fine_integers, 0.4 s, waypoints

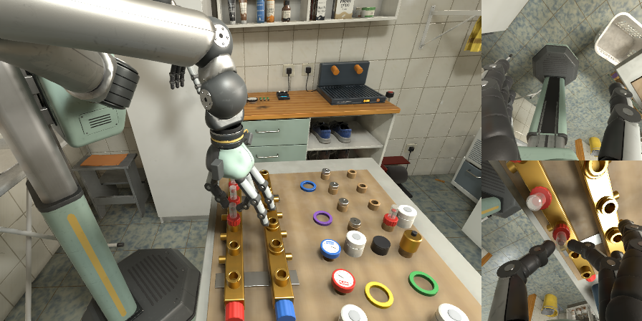R 129 -581 135, 0 0 -100, 38 -92 0, 15, tips 0 -18 145, 23 78 145, 0 15 146, -23 78 145. L 408 -47 239, 0 0 -100, 0 -100 0, 126, tips 0 76 145, 23 -74 147, 0 -74 147, -23 -74 147. Base. Camera -132 -881 482, 60 61 -52, 70 -71 -4
12941,-58078,13469,30803,6128,10,1537,0,-1794,14474,2303,7842,14472,0,1513,14559,-2303,7775,14505,40828,-4711,23865,-31390,-1,36,12610,0,7575,14486,2303,-7408,14653,0,-7408,14653,-2303,-7408,14653,0,0,0

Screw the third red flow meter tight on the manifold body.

12979,-58072,13481,25267,18685,4,3720,0,-2894,14474,2303,9795,13251,0,2613,14659,-2303,9725,13284,40817,-4706,23876,-31382,-1,42,12610,0,7575,14485,2303,-7408,14653,0,-7408,14653,-2303,-7408,14653,5,-19,3
